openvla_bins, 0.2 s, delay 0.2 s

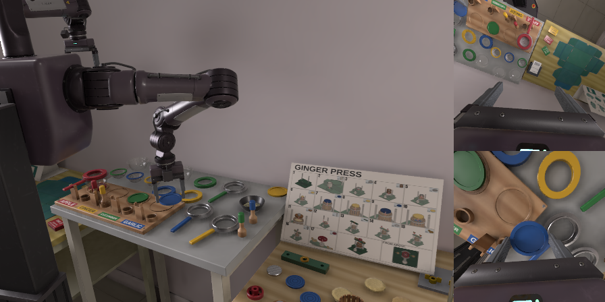R -198 161 1262, 7 94 33, 97 -14 19, 79. L -588 -337 1487, 7 94 34, -97 -2 26, 110. Base. Camera 636, -7 -94 -33

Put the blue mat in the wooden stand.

117 133 144 128 135 130 152 128 128 128 128 128 128 255 128 128 128
